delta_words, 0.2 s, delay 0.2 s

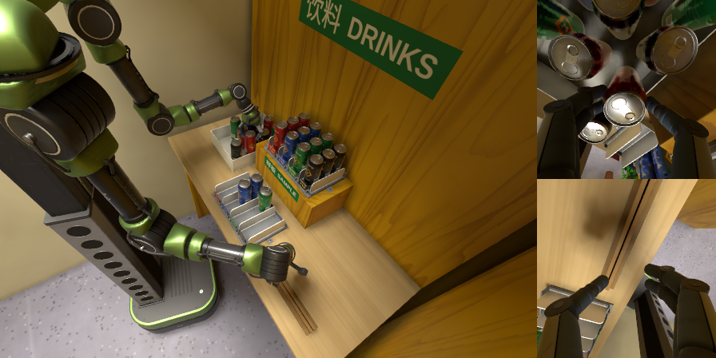R 92 880 324, 0 100 -1, -48 -1 -88, 49, tips 0 -33 145, 12 32 146, -12 33 146. L -32 858 983, 0 100 0, 93 0 -37, 49, tips 0 32 145, 12 -34 147, -12 -33 147. Base. Camera 1010, 5 77 64, 100 -6 0

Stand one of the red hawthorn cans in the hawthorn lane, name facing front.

R right 0 open 1t500500500i500500500m500500500 L left 5 up 111 near 6 tipaway 0 close 15t500481495i500517497m500517497 B500500500
